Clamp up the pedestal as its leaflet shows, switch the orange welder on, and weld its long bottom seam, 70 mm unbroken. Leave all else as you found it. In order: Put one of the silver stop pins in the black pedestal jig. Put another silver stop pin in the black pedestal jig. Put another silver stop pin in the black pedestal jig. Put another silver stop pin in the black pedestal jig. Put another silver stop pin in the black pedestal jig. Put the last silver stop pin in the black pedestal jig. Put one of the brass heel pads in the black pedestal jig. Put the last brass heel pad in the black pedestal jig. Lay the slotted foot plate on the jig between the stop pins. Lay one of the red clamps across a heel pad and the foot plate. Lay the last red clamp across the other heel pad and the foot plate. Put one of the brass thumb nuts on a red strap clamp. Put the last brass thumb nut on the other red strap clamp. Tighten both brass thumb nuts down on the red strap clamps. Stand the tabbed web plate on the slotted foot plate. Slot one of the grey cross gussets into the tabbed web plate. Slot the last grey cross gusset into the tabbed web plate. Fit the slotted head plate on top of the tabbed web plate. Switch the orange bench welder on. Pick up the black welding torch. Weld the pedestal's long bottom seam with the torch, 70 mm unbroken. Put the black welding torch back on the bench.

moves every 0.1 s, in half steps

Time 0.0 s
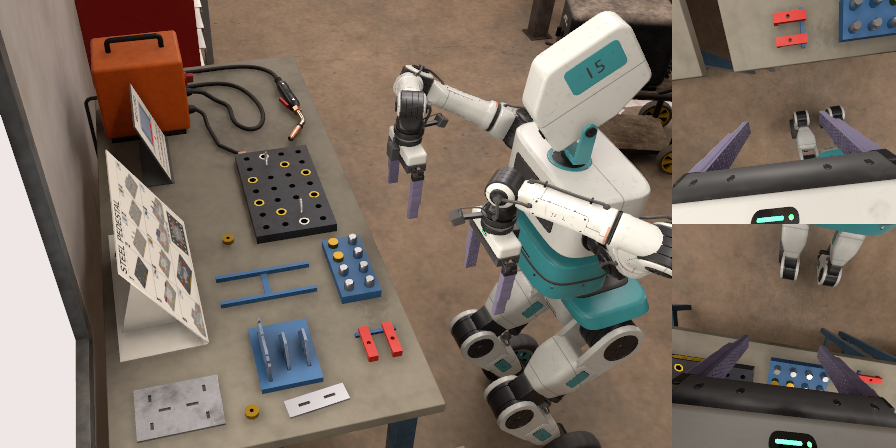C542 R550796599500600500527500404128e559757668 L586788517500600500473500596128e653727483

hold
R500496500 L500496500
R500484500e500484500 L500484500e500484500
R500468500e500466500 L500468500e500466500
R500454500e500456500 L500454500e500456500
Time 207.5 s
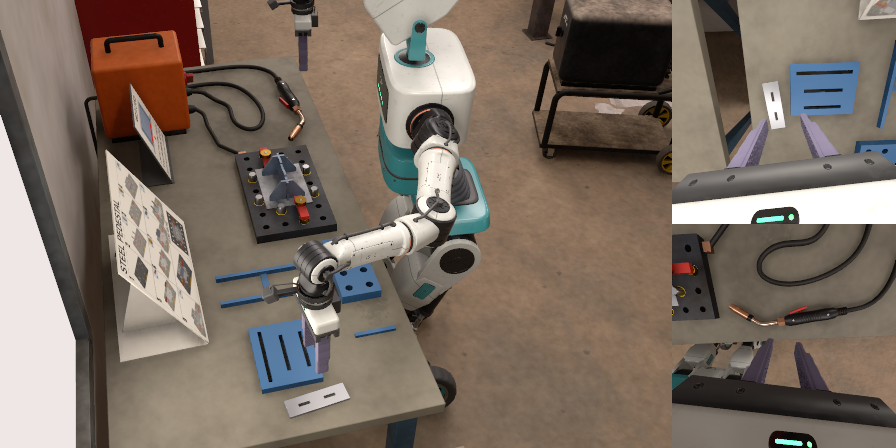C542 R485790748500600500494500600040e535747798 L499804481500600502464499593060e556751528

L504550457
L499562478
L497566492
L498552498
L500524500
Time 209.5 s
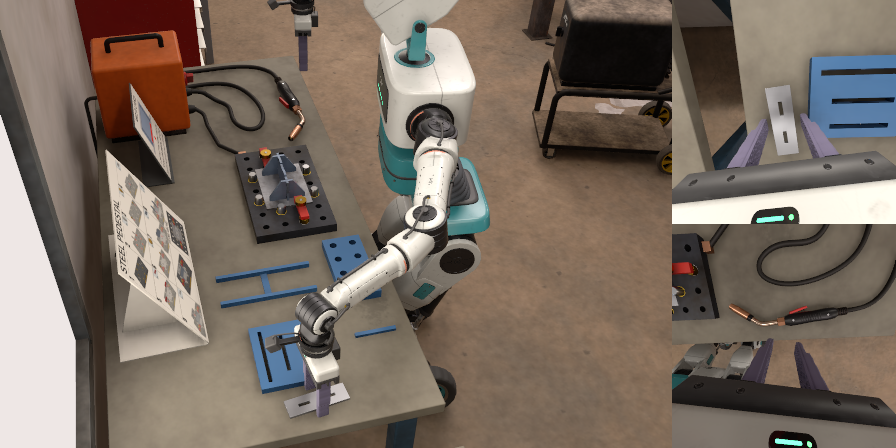C542 R485790748500600500494500600040e535747798 L500831477500600500463500593060e554757528

hold
hold
hold
hold
L500492500
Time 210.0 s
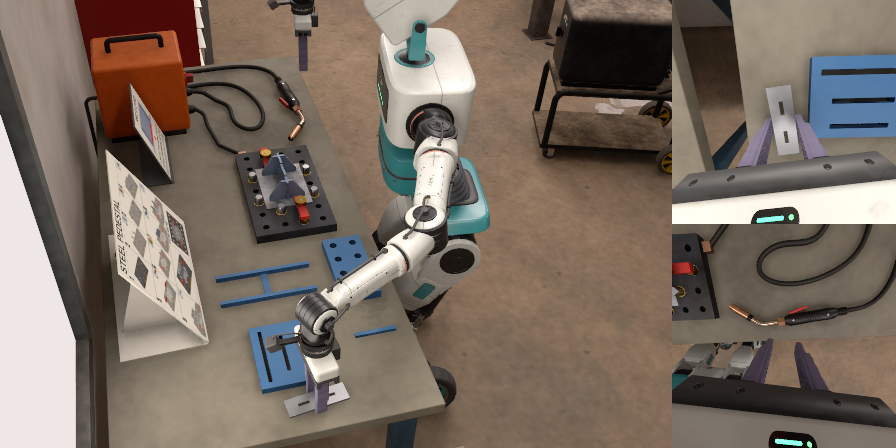C542 R485790748500600500494500600040e535747798 L500831477500600500463500593042e554757528

L500462502
L497430508
L494430531500504500500
L492448556500510500500
L488470574500522500500
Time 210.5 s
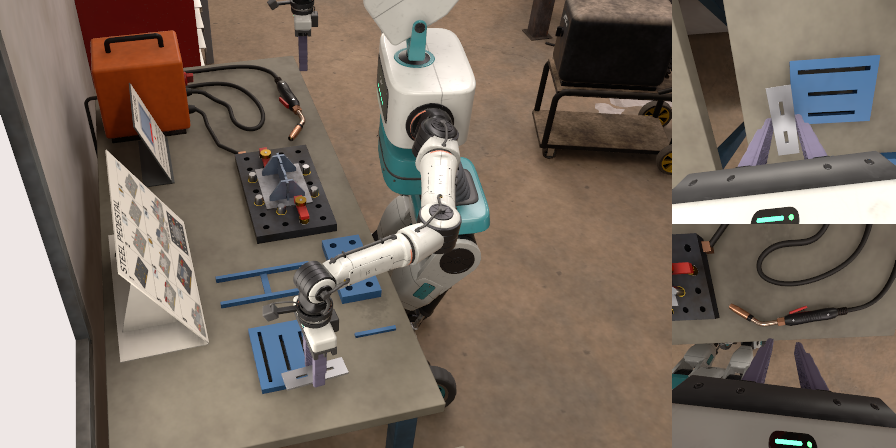C542 R485790748500600500494500600040e535747798 L498817486500600499469501595042e560755528

L486482585502530500500
L485488595502532500500
L482490602502530500500
L483488605502530500500
L483488607504530499500
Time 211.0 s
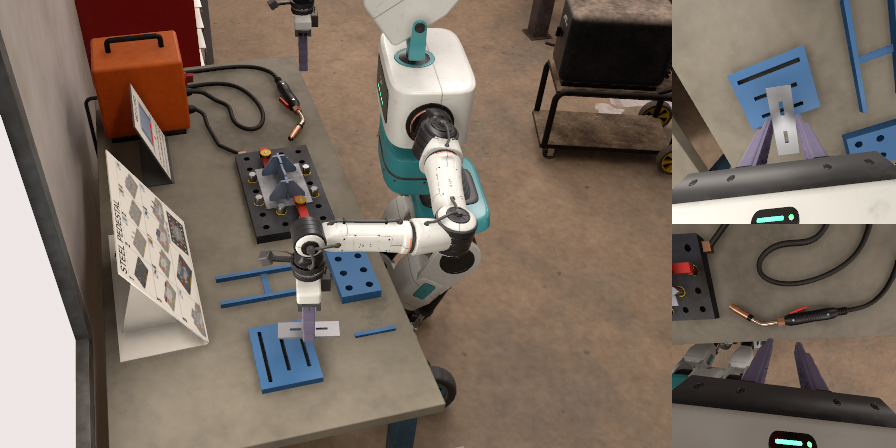C542 R485790748500600500494500600040e535747798 L494813512500600498498502600042e567757527

L481490608504532499500
L481490608502532500500
L481488608502530500500
L481488608502530498500
Re500500498 L481490608502530498500e464484501
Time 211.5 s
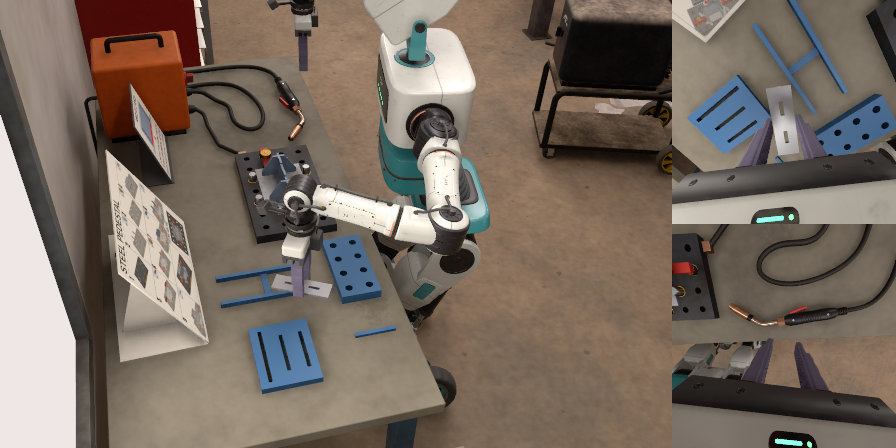C542 R485790748500600500494500600040e534747798 L490811542500600499527501596042e563756527

L481490608502530500500e460482504
L481488606502530502500e454478506
L483488605502530500500
L483486605502530500500
L483488605502530500500
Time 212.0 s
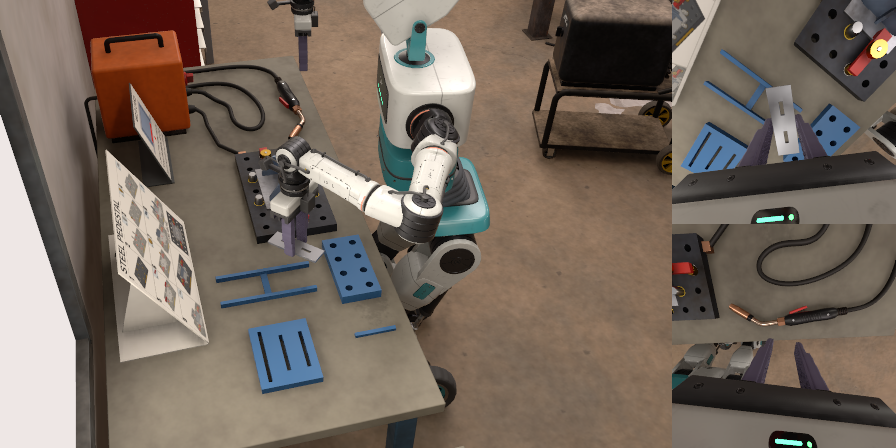C542 R485790748500600500494500600040e534748798 L485808571500600499553501585042e550750530

L480488604502530500500
L481488606502532500500
L481488606502530500500e424468535
L483488605502530500500
L482488603500530500500
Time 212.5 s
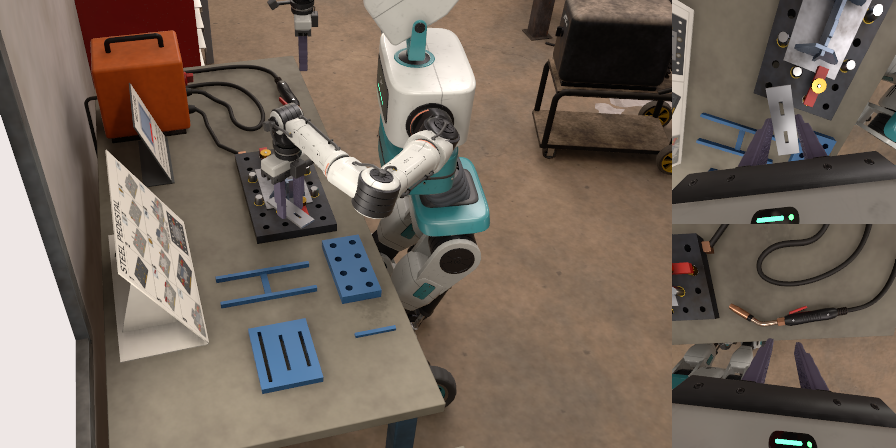C542 R485790748500600500494500600040e534747798 L481805600500600500575500566042e528742539

L482488603500530500500
L480488604502530502500
L481488606502530502500e433478568
L483488605502530500500e436478576
L482488602500530500500e440484579
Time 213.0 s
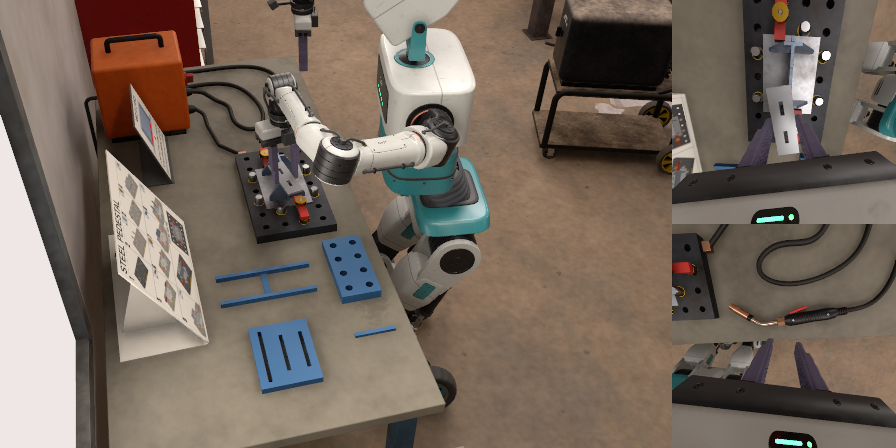C542 R485790748500600500494500600040e534748798 L477802629501600499591499541042e508737558

L484490587500530502500e453490569
L488494570502530502500e465496555
L490504556502518502500e474502544
L492514546e479504537
L496510527
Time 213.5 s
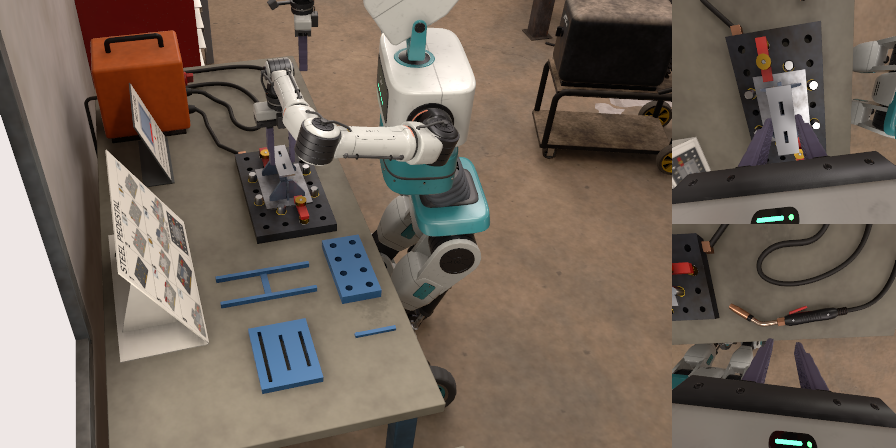C542 R485790748500600500494500600040e534747798 L474803646500600500597500525042e499736574

hold
hold
hold
hold
L500512500
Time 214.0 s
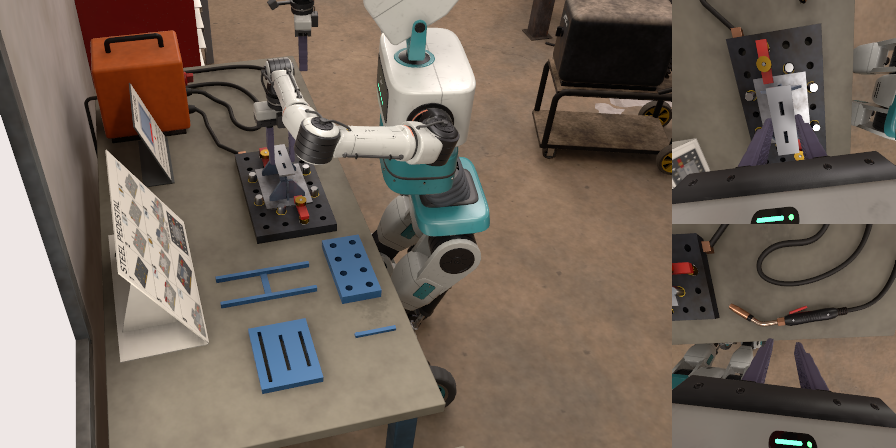C542 R485790748500600500494500600040e534747798 L474803646500600500597500526042e498736575

L502524498498502498500
L502526498
L500518500
L500508500
L500502500
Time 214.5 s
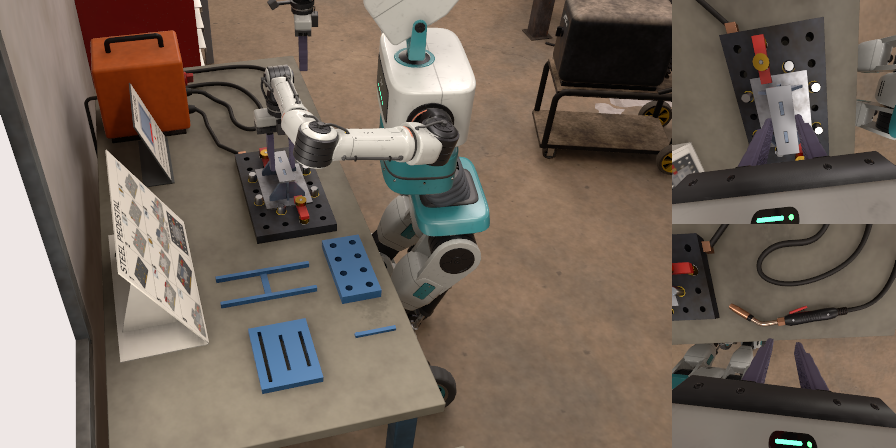C542 R485790748500600500494500600040e534747798 L474808646500600499597500525042e497739575

hold
hold
R500500500500498500497 L502502500500500500518
hold
R500500500500500500500
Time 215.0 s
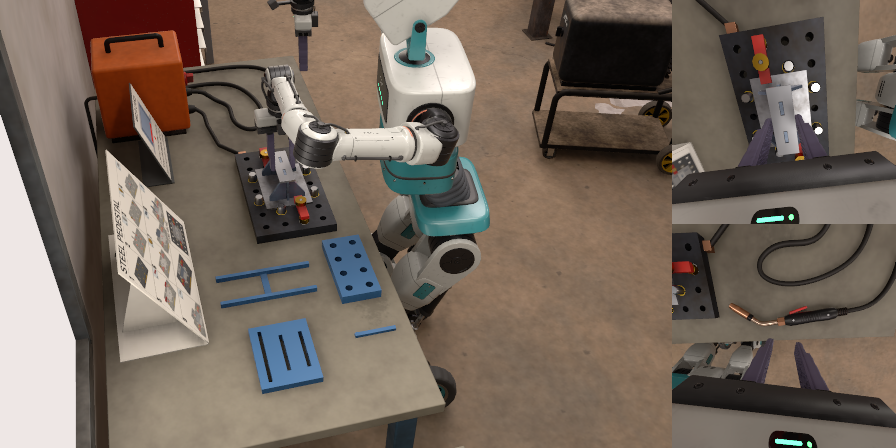C542 R485790748500600500493500600040e534747798 L474808646500600499597500525042e497739575

hold
L500502500
hold
R488488498501500504500 L501484492
R467470495503496508500 L507458479
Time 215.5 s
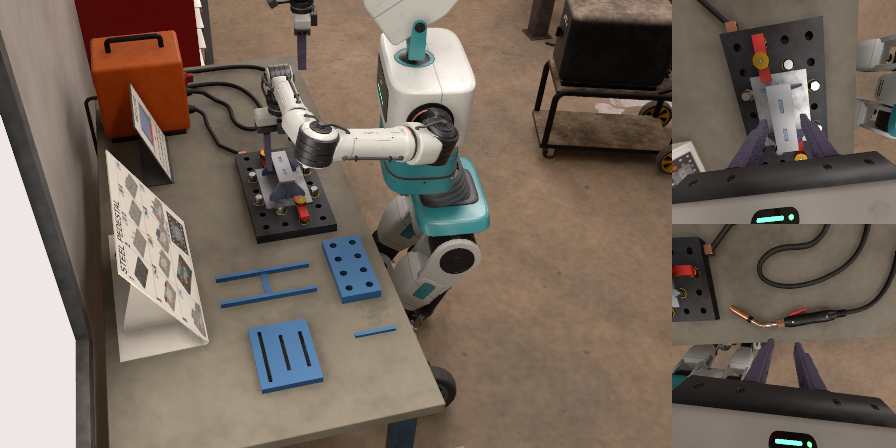C542 R483788747498600500493500600037e534747798 L474806645500600499597500525060e498738574

R444466490509490521500 L514448456
R422476489518482542500 L524458428e544480437
R405484487524476553500 L530472411
R395486485524474555500e484490490 L531478407
R388486481524474555500e485494492 L531482405
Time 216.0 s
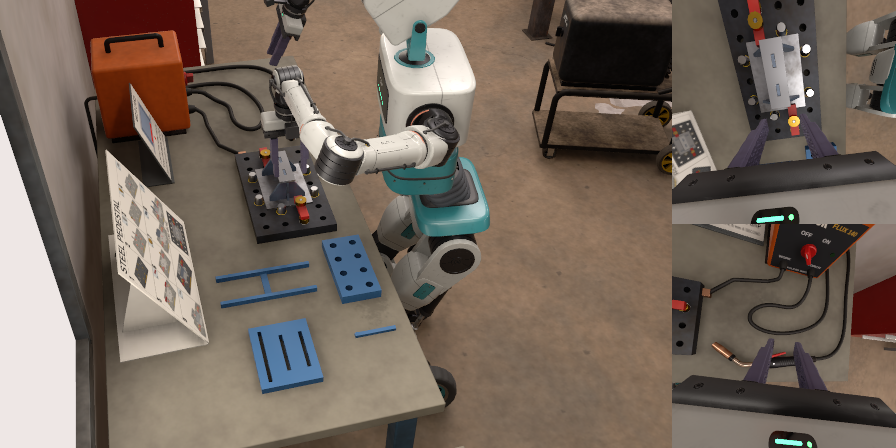C542 R459782744458589515479475594037e527743795 L481796623500600500597500525060e510735557

R388484481524474555500e485502492 L531482405
R394484481524474557500e492512499 L531482405
R400482482525474559500 L531482405
R419490483521478548500 L533482404
R439506484512484531500 L533480402
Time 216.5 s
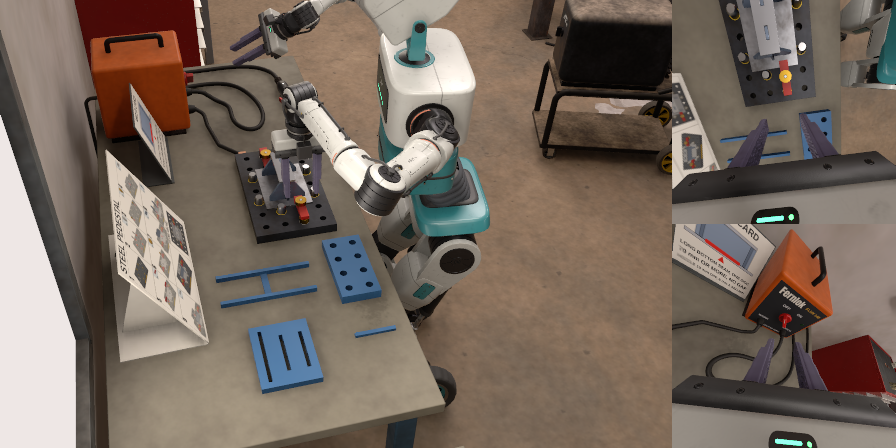C542 R433779740419556518479445580037e524746794 L489791597500600500597500525060e530740539

R460512489504492516500 L531480403
R483508496 L531482405
L528490413
L522504430
L514510454
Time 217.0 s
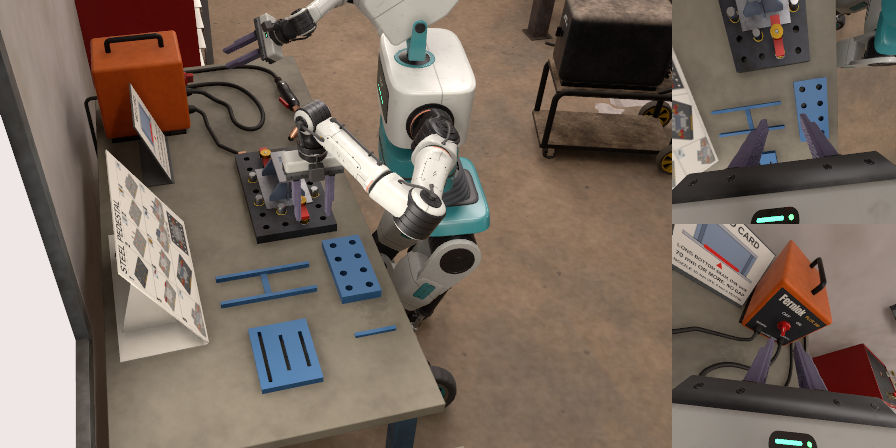C542 R429780739417553516480443580037e522747793 L496789574500600500597500525060e550747530

L505506479
hold
L500500500500500500500
hold
hold
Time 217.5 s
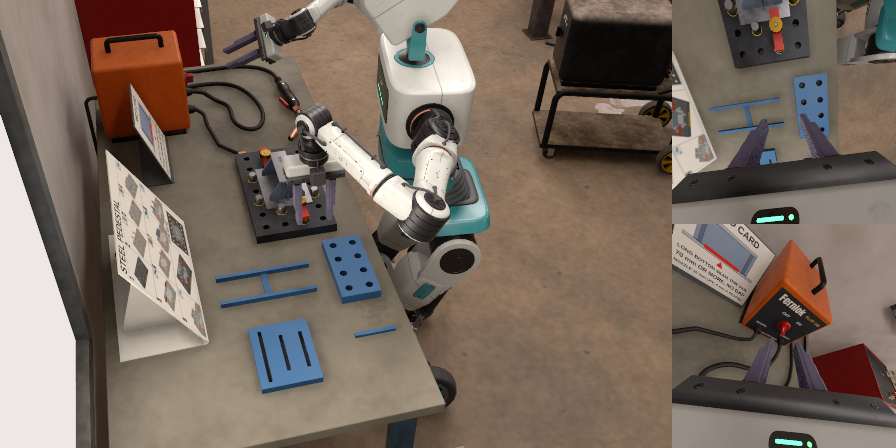C542 R429780739417553516480443580037e522747793 L497790573500600500597500525060e552749529

R467516509
R437530515
R428538516
R433538513e476504485
R453540509
